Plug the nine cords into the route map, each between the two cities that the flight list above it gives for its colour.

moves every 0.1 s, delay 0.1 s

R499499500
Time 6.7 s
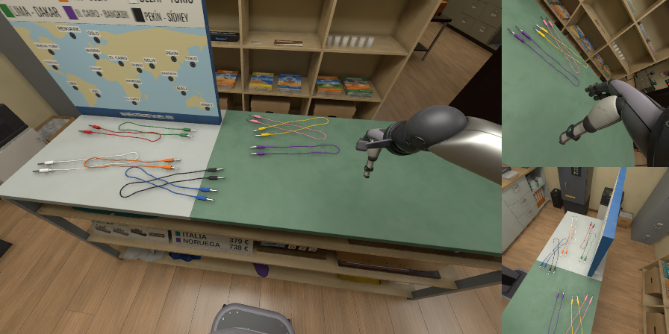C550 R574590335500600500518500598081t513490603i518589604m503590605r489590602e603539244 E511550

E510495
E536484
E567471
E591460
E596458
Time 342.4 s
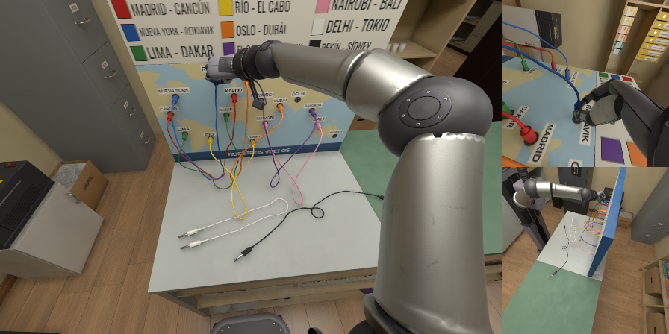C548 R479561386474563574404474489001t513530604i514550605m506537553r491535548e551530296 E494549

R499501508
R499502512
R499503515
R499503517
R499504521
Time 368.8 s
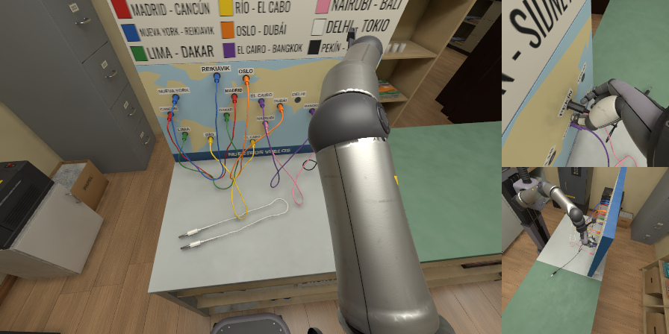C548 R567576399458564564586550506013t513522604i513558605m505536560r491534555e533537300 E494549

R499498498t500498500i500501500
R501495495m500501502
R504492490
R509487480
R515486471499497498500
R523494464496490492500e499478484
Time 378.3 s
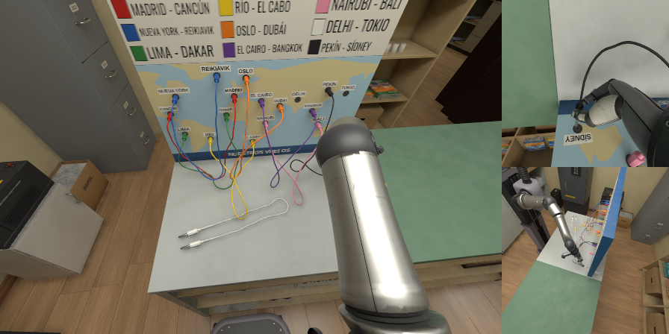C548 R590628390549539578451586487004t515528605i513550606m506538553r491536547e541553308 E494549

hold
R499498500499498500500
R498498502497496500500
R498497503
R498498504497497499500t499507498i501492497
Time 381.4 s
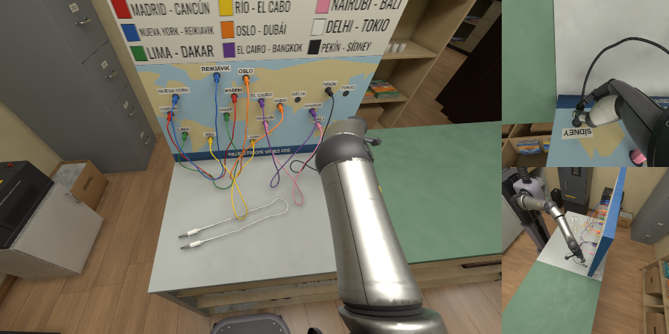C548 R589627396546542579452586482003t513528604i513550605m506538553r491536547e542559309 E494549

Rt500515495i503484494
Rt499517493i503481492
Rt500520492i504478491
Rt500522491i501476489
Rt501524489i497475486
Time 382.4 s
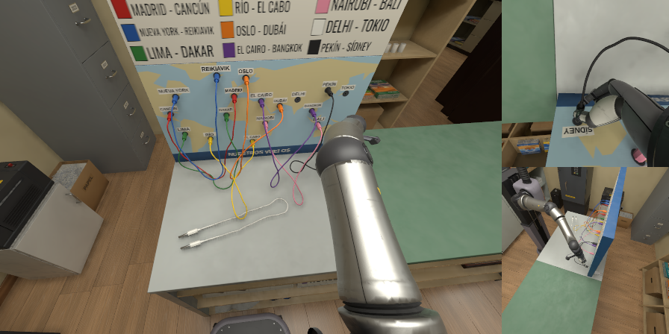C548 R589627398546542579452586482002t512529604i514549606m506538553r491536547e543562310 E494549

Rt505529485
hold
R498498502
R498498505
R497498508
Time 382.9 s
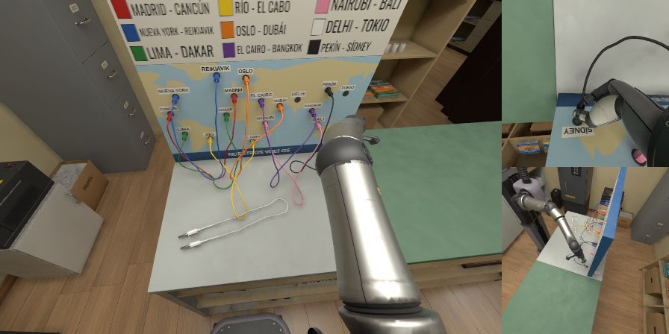C548 R589627398546542579452586482002t513529604i513549605m506538553r491536547e543562310 E494549

R497498511
R496498513
R496498516501499500500
R496498517t500528486
R496498515
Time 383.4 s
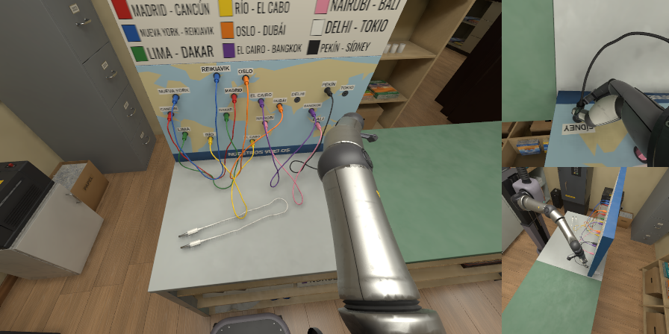C548 R589627401546542578452586482001t517530603i513550606m506538553r491536547e545566311 E494549

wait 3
Rt497527486i506469482
hold
R497498506
R498498503
R498498498
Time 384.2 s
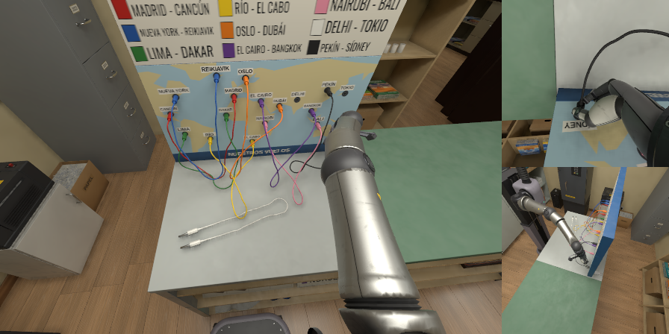C548 R589627403545542578452586481001t517530603i514550606m506538553r491536547e547569311 E494549

R499499496
R499499495t498521491i504476488
R498499495t499508498i501491497
Rt501500500i500501500
Rt501499499i501502500
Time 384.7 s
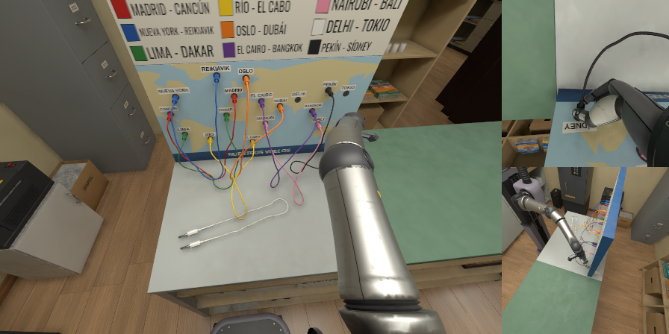C548 R589628401545541579452586482003t515529604i513550606m506538553r491536547e546566310 E494549

R499498497t501499499i500503500
Rt500498499i500504500
Rt498495500i499506500m500499504r500499504
Rt497495501i499504500m500500505r500498505
Rt497497501m500500505r500498506
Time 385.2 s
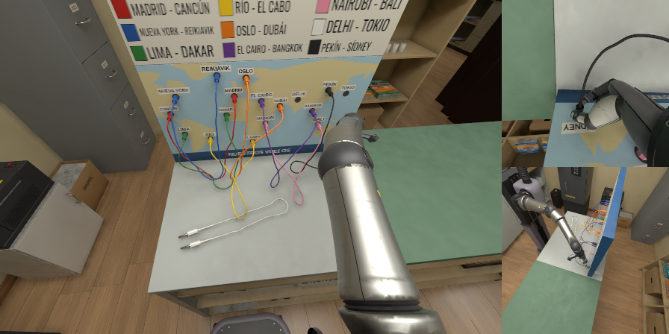C548 R589627401545542579452586482009t516525603i513555606m506538554r491536548e545565310 E494549

Rm499501504r500499504
Rm500500502r500500503
Rm500500502r500500502
hold
Rm500500502
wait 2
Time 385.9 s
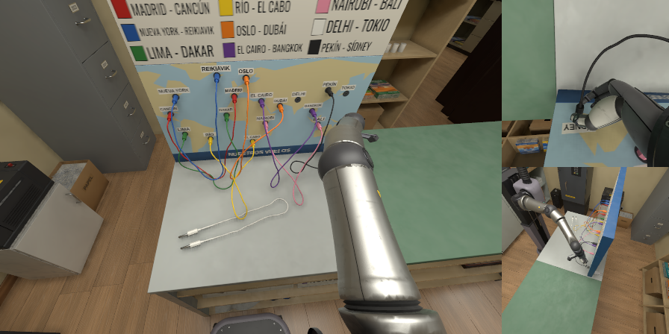C548 R589627401545542579452586482013t513522604i513557606m506537561r491534555e545565310 E494549

R497497495t500498500i500502500m500499501
R495494488
R491490478
R488487466500501502500
R489489450499505511500
R492492438497509520500e500444482
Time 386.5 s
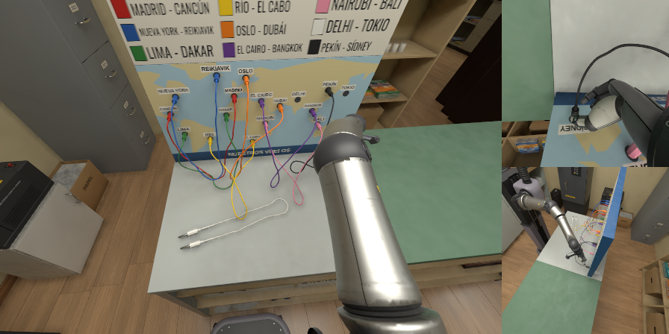C548 R587625395545542579452586482016t513520604i513559606m506537562r491534555e540557309 E494549

R495497431495513529500e515448480
R494501430493514534500e525456480
R489504432491515537500
R484505435489515538500
R475504437486516537500
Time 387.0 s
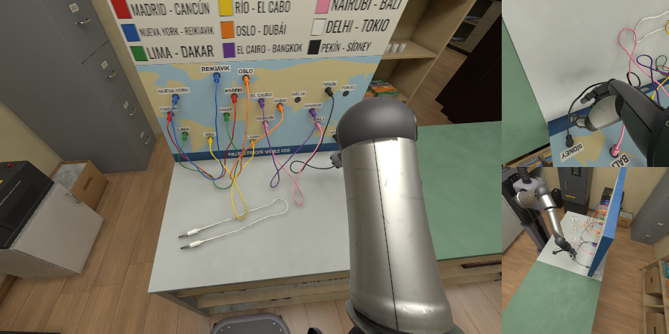C548 R585625373540558571427567487016t513520604i513559606m506537562r491534555e544538302 E494549

R467504440484516536500
R458503444481517533500
R451502449480517531500
R445501454478517527500
R441500459478517524500
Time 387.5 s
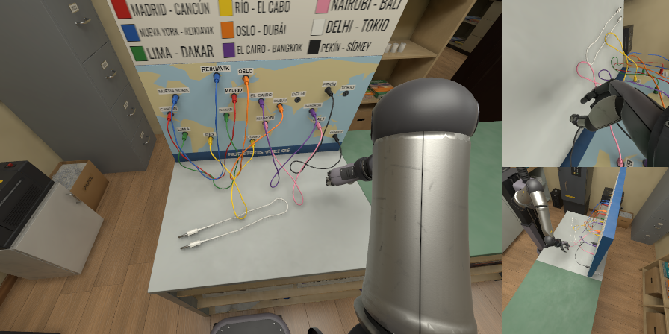C548 R571628347517586548402520499016t513520604i513559606m506537562r491534555e548530296 E494549

R437500463477516522500
R435499466477517520500e481490493
R433499469477517518500e480491493
R433499471477518516500
R432499473477518515500
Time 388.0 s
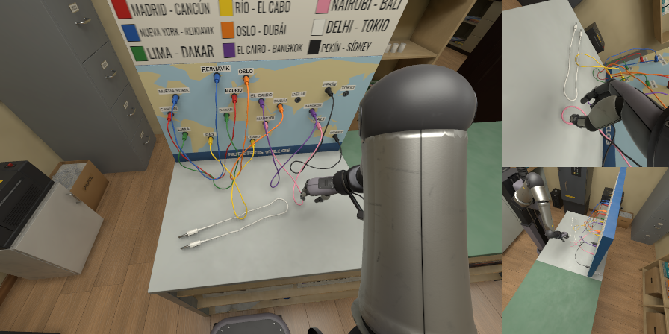C548 R546628331497598518402493521016t513520604i513559606m506537562r491534555e541526293 E494549

R431500475477519515500
R430500476478520514500
R430500477478520514500
R430501478478522513500
R430502479478523514500
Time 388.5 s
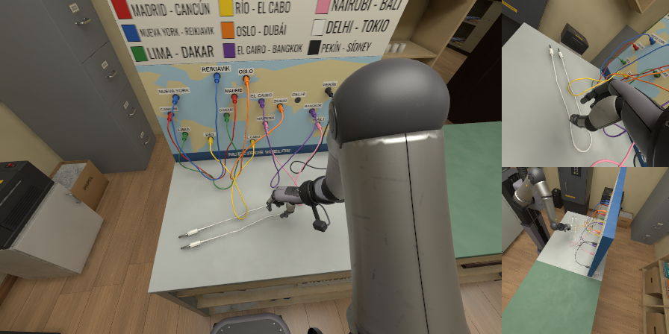C548 R519629321478597491414485549016t513520604i513559606m506537562r491534555e532524290 E494549

R430503480478525514500
R431504480478526514500
R432507480478528515500
R434509481479529516500e489516510
R442512483482528515500e494521515
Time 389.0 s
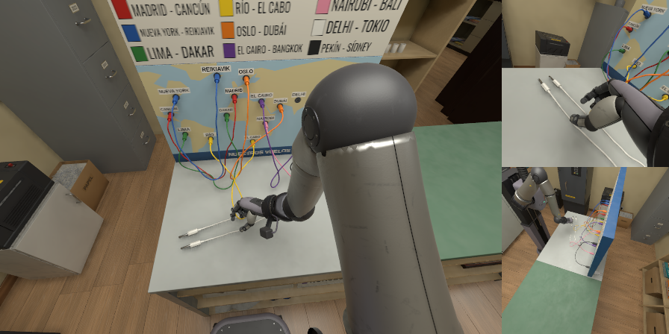C548 R491630313455585475438490578016t513520604i513559606m506537562r491534555e526525290 E494549

R453514485485524513500e492523516
R465516489490517508500e489523514
R475516492494510504500e490520512
R484512495e494514508
hold
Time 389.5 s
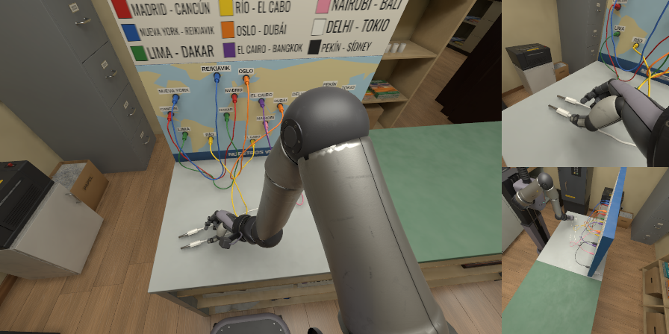C548 R472635308435572476465500594016t513520604i513559606m506537562r491534555e522533295 E494549

hold
hold
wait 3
R500500500
R501501501
hold
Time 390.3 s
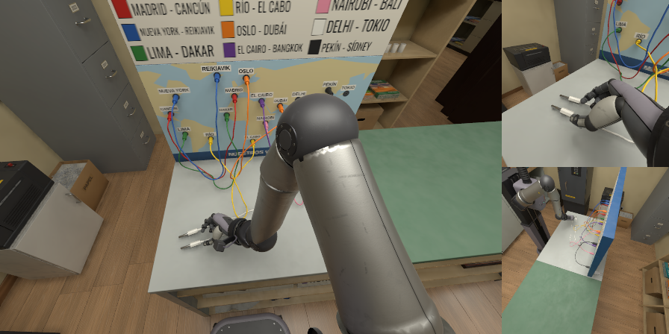C548 R470636307434572476466500594016t513520604i513559606m506537562r491534555e522535296 E494549

hold
hold
hold
R492502498e500503503
R485505498501500499500e499508505
R480510497e495513506
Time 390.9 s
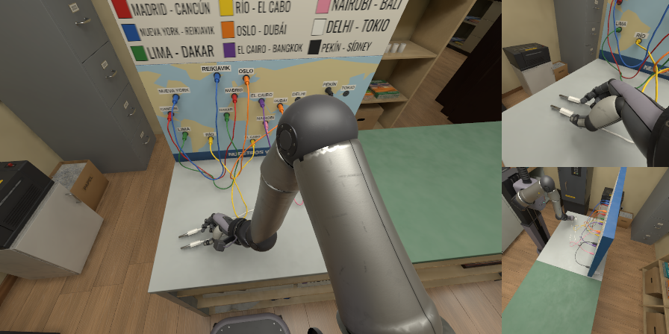C548 R469637307434572476466500594016t513520604i513559606m506537562r491534555e522535297 E494549

R480515497501499498500e495517508
R485519498e498522511
R489520498t500501500i500498500e499524512
R495519499500500500500t500505499i500493498e499522510
R497516499t500502500i500498500
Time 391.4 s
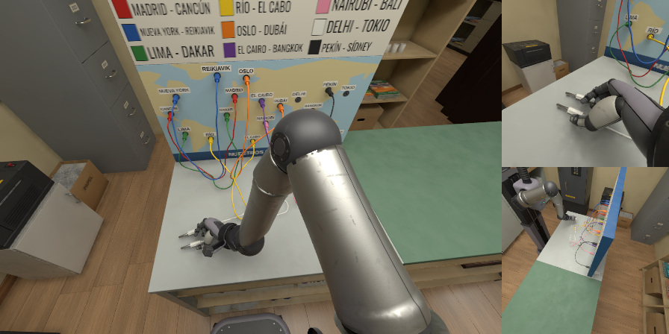C548 R463644307436573476465500594015t513520604i513558606m506537562r491534555e521542300 E494549

R499511499t500505499i500495499
Rt500508498i501492498m500500498r500500498
Rt500499500i500501500m500500501r500500501
Rt500500501i500499501r500500501
Rt500501500i500499500m500500501r500500501
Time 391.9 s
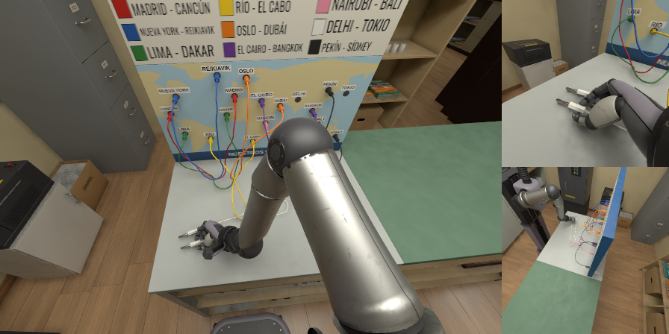C548 R463647306436573476466500594007t513525603i513553605m506536562r491534555e520546302 E494549

Rt500509498i501490497m500500498r500500498
Rt500510498i501490497
Rt500505499i501495499m500500497r500500497
Rm500500497
Rr500500498
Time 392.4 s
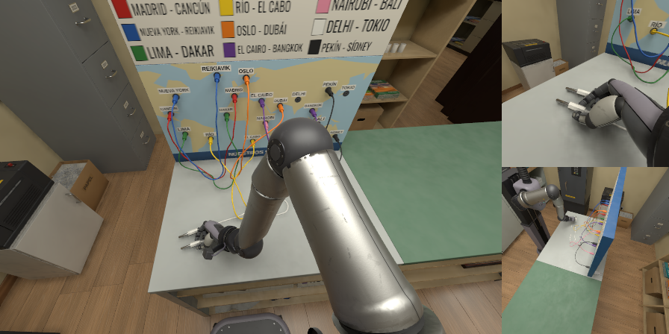C548 R463647306436573476466500594004t513527604i513550605m506537560r491534553e520546302 E494549

Rt500505499m500500497r500500498
hold
Ri500494499m500500497r500500498
hold
hold
R500495500t500506499i501494498m500501499r500501499
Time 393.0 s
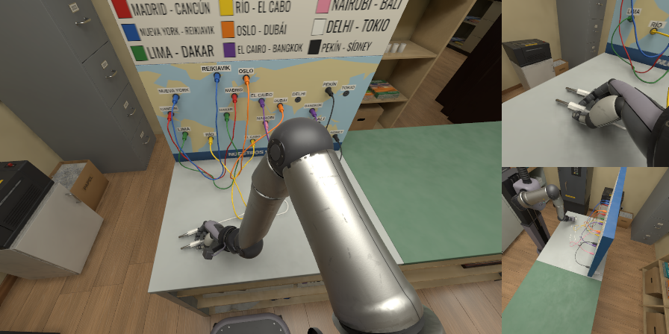C548 R463647306436573476466500594004t513527604i513550605m506537555r491534550e520546302 E494549

R500488500
R500475500t500508498i501492497r500501499
R503463501499500501500t501508498r500501499
R515455503493503505500t501509498m500500499
R530451506487506509500r500501499
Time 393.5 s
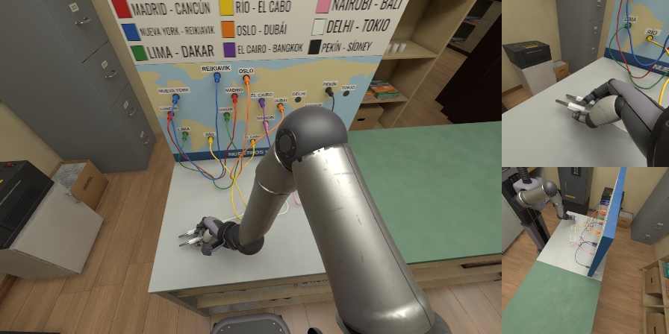C548 R464639307435572476466501594004t513527604i513550605m506538554r491535548e522541300 E494549

R544452509480509512500t501509497r500501499
R553454511476511514500t501510497i501491497
R557457512474510514500t502511496i502489496
R556460511473509513500t502513495i503486495e627520464
R551466511476507510500t502515495i503485494e623542455
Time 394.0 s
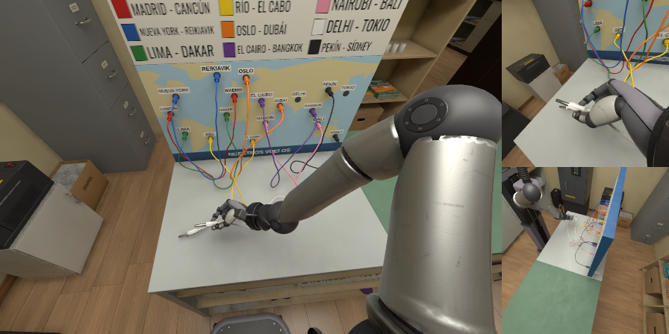C548 R481620310421552467476523594004t513528604i513550605m506538553r491536547e557532296 E494549

R545473511480506507500e611565449
R541477512483506504500e591576448
R544476514482506503500e571571445
R551472516479507503500
R557468517476508504500
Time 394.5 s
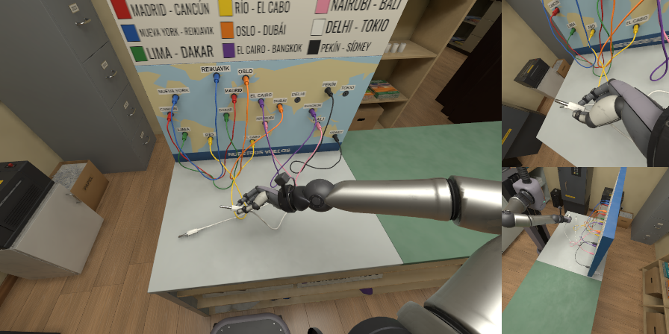C548 R498609315414535463481546587003t513528604i515550605m506538553r491536547e598554278 E494549

R560465518474508504500
R560464520474509503500
R559464523474511501500
R558465527475514499500
R557465531476517497500
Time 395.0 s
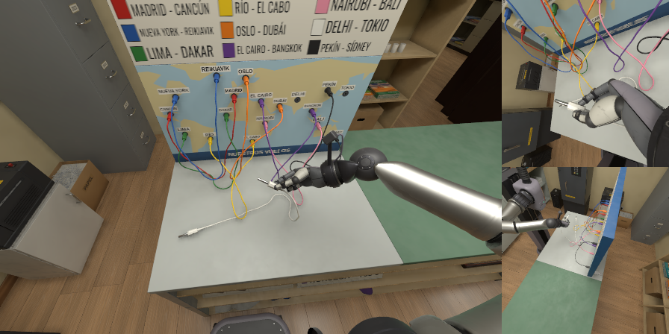C548 R521596324408520466490572568003t513528604i515550605m506538553r491536547e608565262 E494549

R553467535477521495500
R548470538479525493500
R541475541482528492500
R533479543485531491500
R524484543489533491500t503515495m500500499
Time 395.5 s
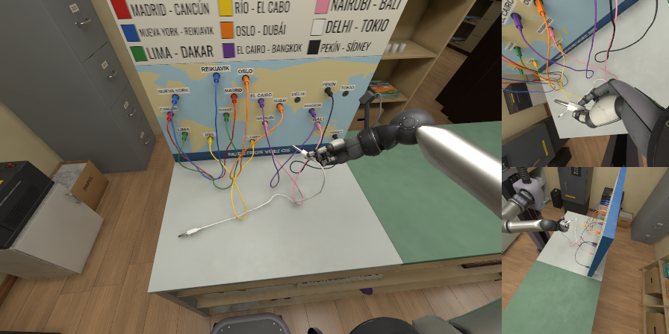C548 R541584339402520490513589544003t513528604i515550605m506538553r491536547e608563261 E494549

R516489544492535491500
R509493545495536492500e488477516
R503496547497536492500e484474520
R498500551498536493500e478470525
R494503556499536493500e470466533
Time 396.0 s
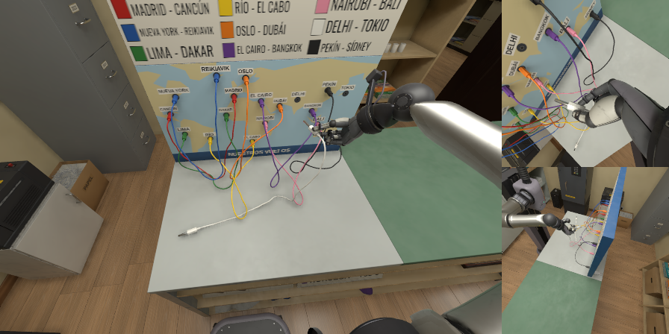C548 R547581358411531532539589522003t514528604i515550605m506538552r491536547e604553267 E494549

R492505558499532495500
R491506556500526496500
R492507549500518498500
R493506539501511498500
R495504527
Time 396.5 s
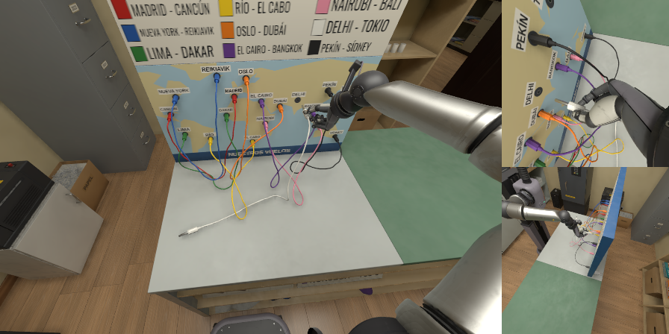C548 R546584378429537560549587505003t514528604i515550605m506537552r491536547e591542280 E494549

R497502515
hold
R499500501500500500500
hold
hold
hold
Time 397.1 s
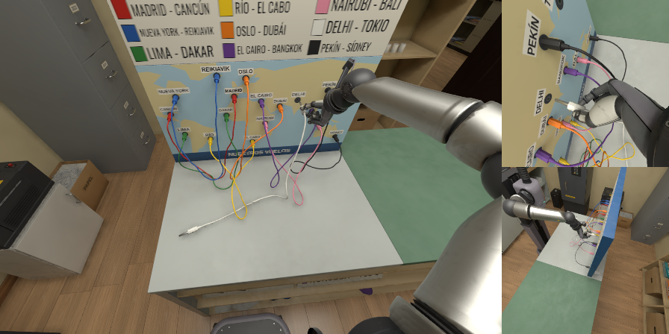C548 R545585386432537563550587503003t514528604i515550605m506537552r491536547e585541286 E494549

R497499502499500500500
R496499505498499500500
R496499507497499500500t503515495
R496499507
R497499507
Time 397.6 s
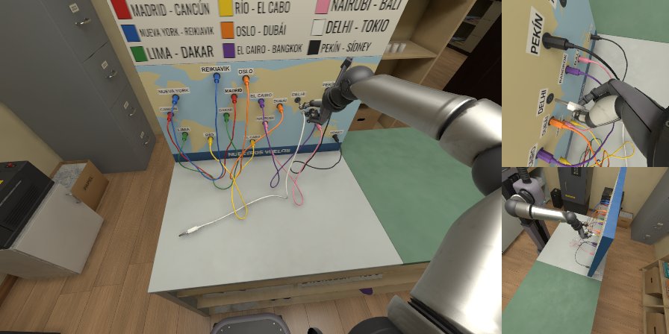C548 R544585387432538562550587502003t514528604i515550605m506537552r491536547e584542287 E494549

R498499507
R498499506
R498499506
R498498505
hold
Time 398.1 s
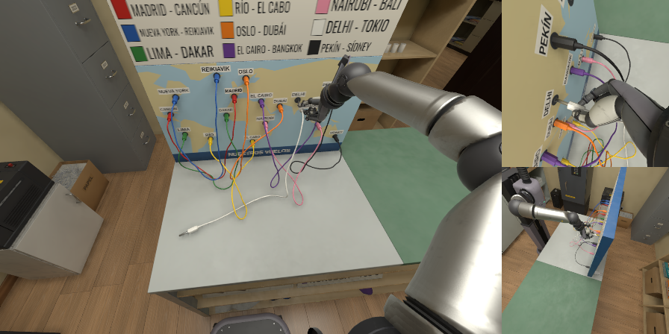C548 R544585390431539562550587501003t514528604i515550605m506537552r491536547e581542290 E494549

R499499502
hold
hold
hold
hold
